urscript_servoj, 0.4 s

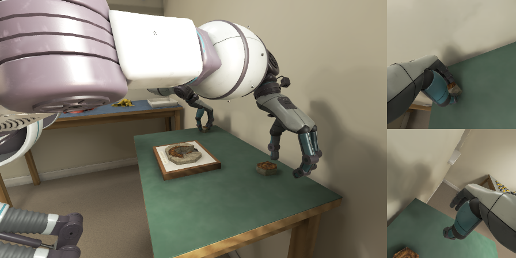R joints -22 124 57 85 75 -104 117, 786 -564 110, 0 0 -100, -11 -99 0, 67, tips 21 14 153, 30 101 154, 6 102 154. L joints 140 28 -105 93 65 -72 82, 881 39 29, -1 -1 -100, -98 -19 1, 34, tips 22 -28 153, 30 -82 155, 6 -84 155. Torso joints 271. Base. Camera 393 -844 333, 41 86 -30, 90 -44 -3
servoj([-0.3851, 2.1636, 0.9994, 1.4886, 1.3071, -1.8185, 2.0467]) # right
rq_move(111) # right
set_thumb([0.021, 0.014, 0.153]) # right
set_index([0.030, 0.101, 0.154]) # right
set_middle([0.006, 0.102, 0.154]) # right
servoj([2.4514, 0.4943, -1.8392, 1.6201, 1.1384, -1.2639, 1.4290]) # left
rq_move(182) # left
set_thumb([0.022, -0.028, 0.153]) # left
set_index([0.030, -0.082, 0.155]) # left
set_middle([0.006, -0.084, 0.155]) # left
set_torso([0.271])
set_base([0.000, 0.000, 0.0000])

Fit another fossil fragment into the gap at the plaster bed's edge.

servoj([-0.3839, 2.1623, 0.9994, 1.4905, 1.3068, -1.8192, 2.0471]) # right
servoj([2.4684, 0.4965, -1.8202, 1.6175, 1.1591, -1.2844, 1.4098]) # left
rq_move(213) # left
set_thumb([0.023, -0.039, 0.152]) # left
set_index([0.030, -0.075, 0.153]) # left
set_middle([0.005, -0.079, 0.154]) # left
set_base([0.000, 0.000, -0.0003])
